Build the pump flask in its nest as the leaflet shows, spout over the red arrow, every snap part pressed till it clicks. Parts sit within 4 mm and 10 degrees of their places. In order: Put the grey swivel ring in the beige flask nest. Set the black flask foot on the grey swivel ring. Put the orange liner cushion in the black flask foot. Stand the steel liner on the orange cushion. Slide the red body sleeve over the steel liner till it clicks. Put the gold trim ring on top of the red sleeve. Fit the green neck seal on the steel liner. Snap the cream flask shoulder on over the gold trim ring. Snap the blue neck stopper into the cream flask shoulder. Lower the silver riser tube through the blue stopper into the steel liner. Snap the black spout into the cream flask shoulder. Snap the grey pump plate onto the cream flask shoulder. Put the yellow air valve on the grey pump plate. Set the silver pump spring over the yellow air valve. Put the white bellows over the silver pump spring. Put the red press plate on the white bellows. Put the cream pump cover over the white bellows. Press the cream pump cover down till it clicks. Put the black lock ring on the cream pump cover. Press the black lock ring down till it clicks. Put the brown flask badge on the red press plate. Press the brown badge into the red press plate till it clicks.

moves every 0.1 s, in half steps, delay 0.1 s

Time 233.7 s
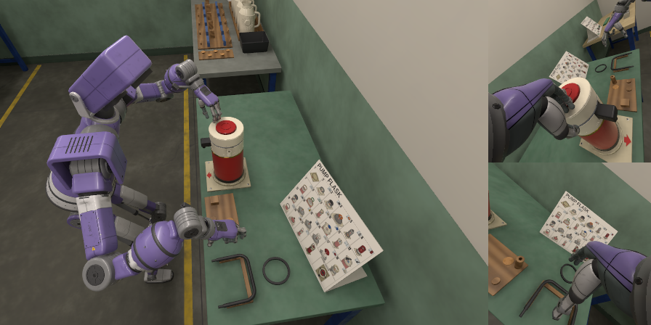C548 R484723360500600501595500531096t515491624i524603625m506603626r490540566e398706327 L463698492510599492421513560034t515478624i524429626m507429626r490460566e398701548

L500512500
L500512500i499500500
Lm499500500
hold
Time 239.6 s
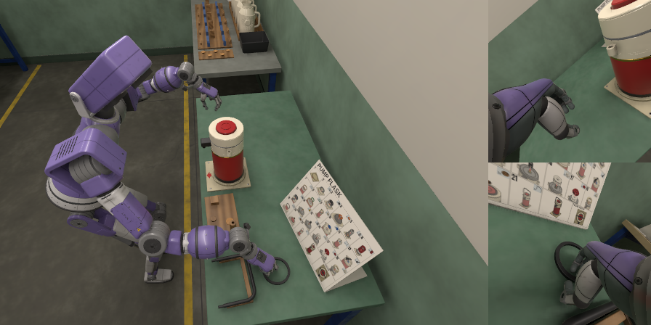C548 R520782358500600500593500463007t518531606i518563608m506543575r490540566e422724361 L457722543500600500400500504033t515478624i524429626m507429626r490459566e366704552

Ri501495500
Rt500502500i501495500
hold
Rt500502500i500496500
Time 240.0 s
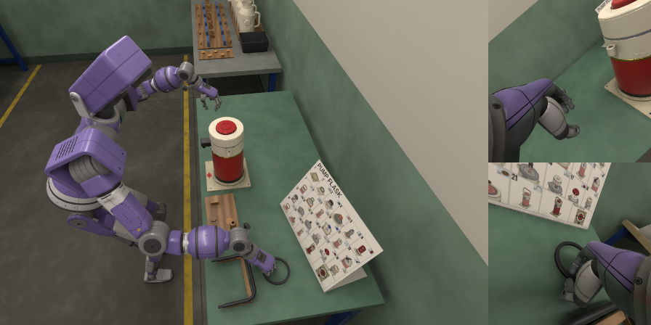C548 R520782358500600500593500463001t518534606i519557608m506543575r490540566e423724361 L457722543500600500400500504033t515478624i524429626m507429626r490459566e366704552

Rt500503500i500496500
Rt500499500i499500500
Rt500501499i500498499m500500499r500500499
Rt500504497i501495497m500500497r500500497
R500502500t501507496i502494496
Ri501494497m500500497r500500497
Rt501507497i501493497m500500497r500500497
R500502500t500507497m500500497r500500497
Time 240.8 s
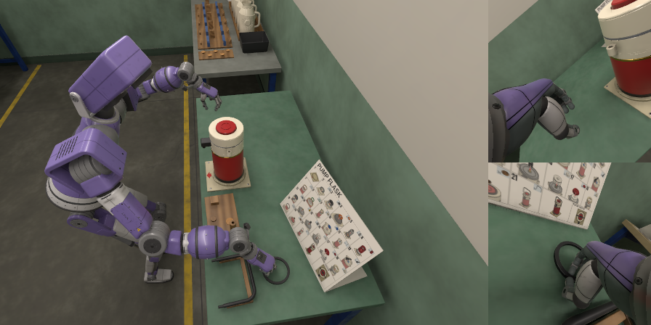C548 R520782358500600500593500463000t518535605i519555607m506543571r490541563e423724361 L457722543500600500400500504033t515478624i524429626m507429626r490459566e366704552

R500504500m500500497r500500497
Rm500500497r500501497
hold
R500502500m500500497r500501498
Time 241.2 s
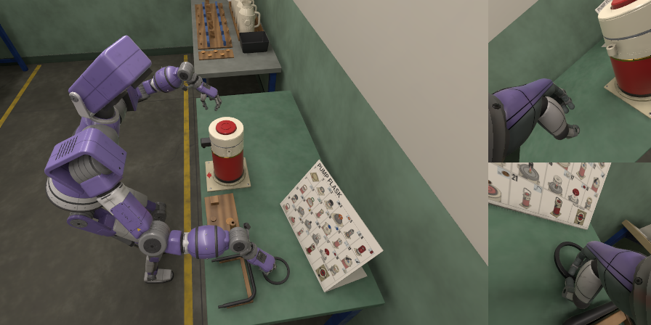C548 R520782358500600500593500463000t518535606i519555607m507544568r490541559e423724361 L457722543500600500400500504033t515478624i524429626m507429626r490459566e366704552

hold
Rm500500497r500501498
hold
hold
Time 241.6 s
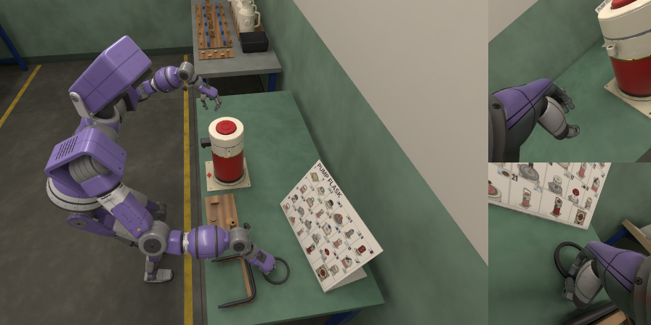C548 R520782358500600500593500463000t518535606i519555607m507544564r490542556e423724361 L457722543500600500400500504033t515478624i524429626m507429626r490459566e366704552

R498480501498496501500m500502499
R497452507498490501500
R495422515500478500500
R492406524500468500500
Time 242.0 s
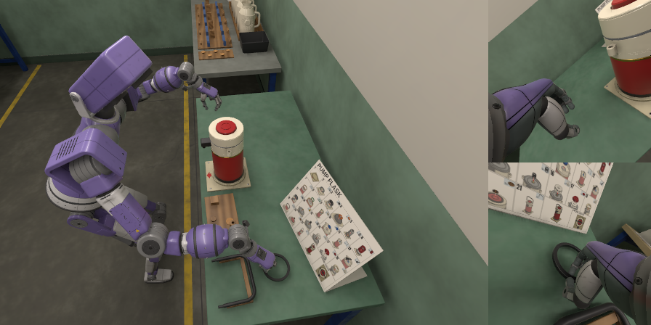C548 R519775359500600499595500468000t517535606i519555608m507545562r490543556e422723360 L458722543500600500400500504033t515478624i524429626m507429626r490459566e366704552

R488400536500466500500
R482402550501464502500
R478408559501466502500
R475410565501466502500
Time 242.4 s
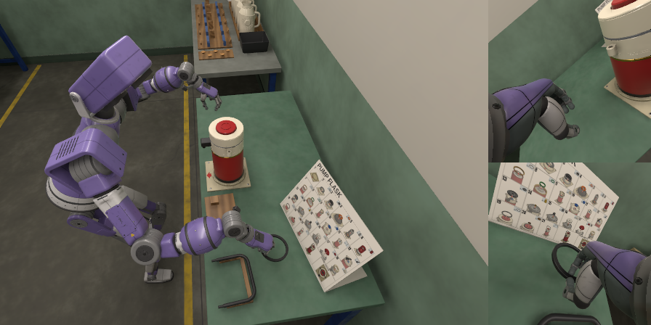C548 R516754368500600499600500493000t517535606i519555608m507546562r490543556e420720352 L457722543500600500400500504033t515478624i524429626m507429626r490459566e366704552

R474414571501468502500
R473420574501470502500
R471424578501472502500
R470426580501474502500
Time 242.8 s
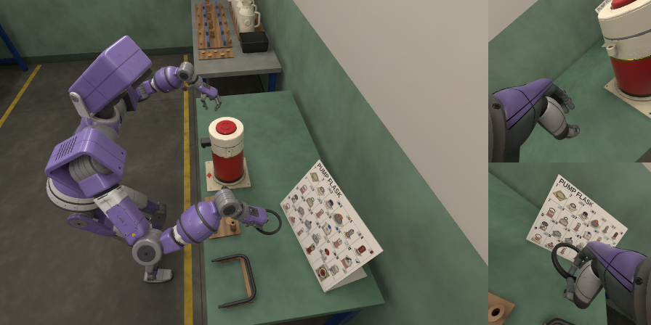C548 R510736384500600499599500516000t517535606i519555608m507546562r490543556e423717350 L457722543500600500400500504033t515478624i524429626m507429626r490459566e366704552

R469430581501474502500
R468432584501476502500
R466432588501476502500
R466434588501478502500
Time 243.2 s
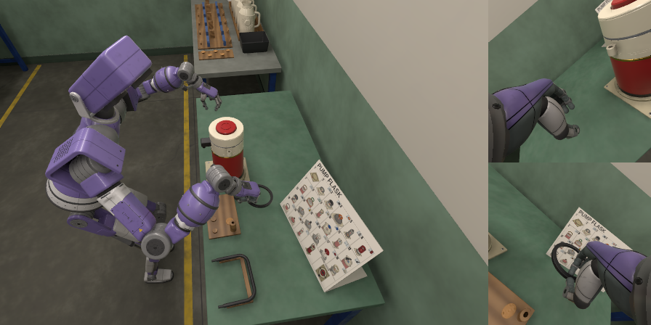C548 R502721401500600499594501534000t517535606i519555608m507546562r490543556e430714354 L457722543500600500400500504033t515478624i524429626m507429626r490459566e366704552

R466438588499480503500
R466438588499482503500e550466537
R464440589501484502500e551448520
R464442592501484502500e552436514
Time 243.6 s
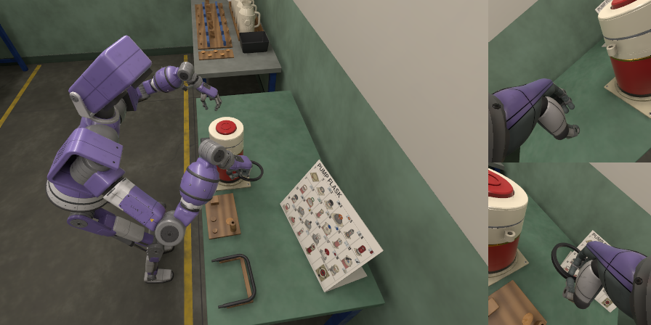C548 R494707420499600498588502547000t517536606i519555608m507546562r490543556e440709363 L458722543500600500400500504033t515478624i524429626m507429626r490459566e366704552

R462448590501486502500e551432520
R462448593501488502500e549426526
R462452593501490502500e545424533
R462456593503490501500e540422541
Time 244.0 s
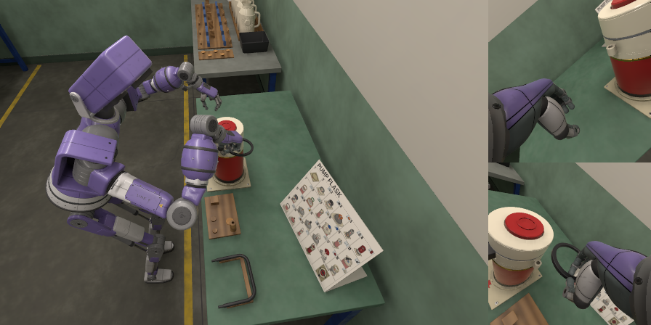C548 R486696440498600498583503556000t517536606i519555608m507546562r490543556e451694368 L457722543500600500400500504033t515478624i524429626m507429626r490459566e366704552

R458458598503490501500e536426553
R458466598501494502500t502507497i501493495e530434562
R456484599501496502500e521454574
R459506592501496502500
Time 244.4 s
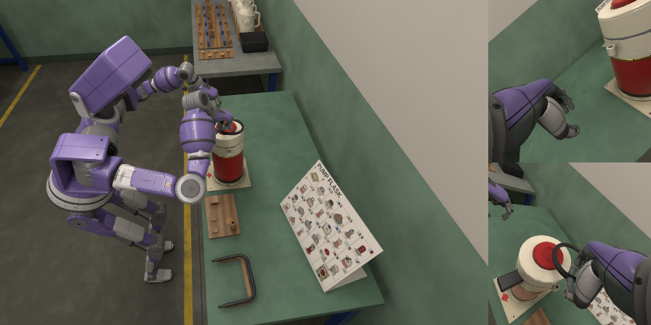C548 R476688461498600498580503560000t517535606i519555608m507546562r490543556e459678379 L457722543500600500400500504033t515478624i524429626m507429626r490459566e366704552

R473528562
R489542528502498499500
R495532508
hold
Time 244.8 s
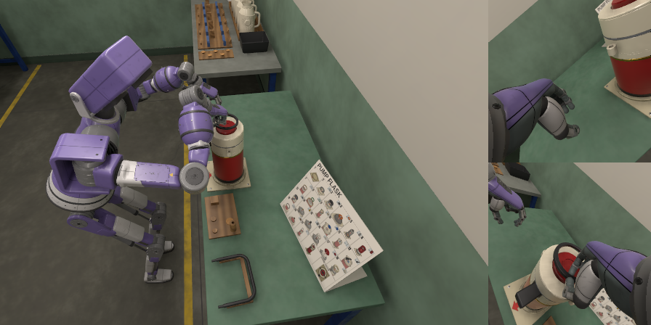C548 R471694472498600498579503562000t518535606i519555608m507546562r490543556e459678390 L457722543500600500400500504033t515478624i524429626m507429626r490459566e366705552

hold
hold
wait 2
R502504499
R502510499
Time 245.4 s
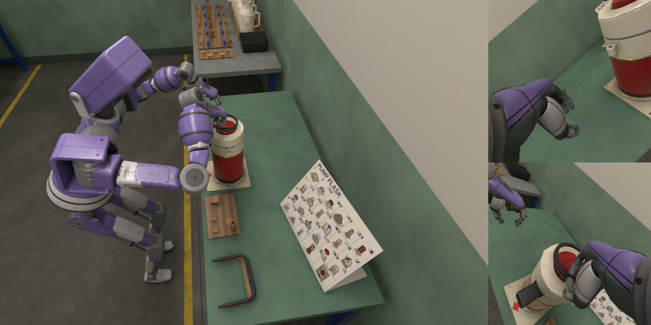C548 R471695472498600498579503562000t518535606i519555607m507546562r490543556e459679390 L457722543500600500400500504033t515478624i524429626m507429626r490459566e366705552

R502512496
R502510496
R502510496
R502512499502500499500
